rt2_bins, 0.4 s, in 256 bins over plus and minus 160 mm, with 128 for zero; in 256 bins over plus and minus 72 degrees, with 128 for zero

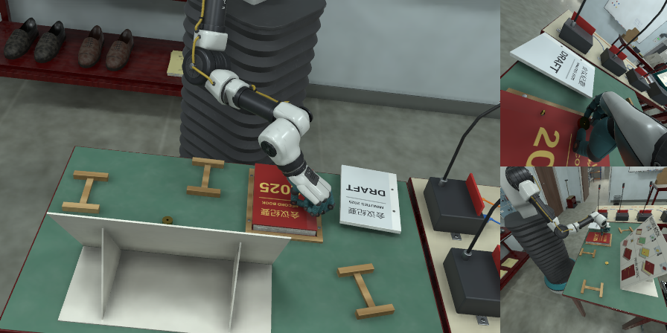R 485 -333 24, -1 -1 -100, 92 40 -1, 11, tips 18 29 107, 17 66 108, 6 43 74, -10 40 66, -21 39 59. Base. Camera 942 -1207 991, -45 60 -66, 74 67 11

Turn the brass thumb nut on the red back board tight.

0 127 128 128 128 128 90 255 128 132 127 128 124 126 128 128 125 128 128 126 128 128 126 128 128 128
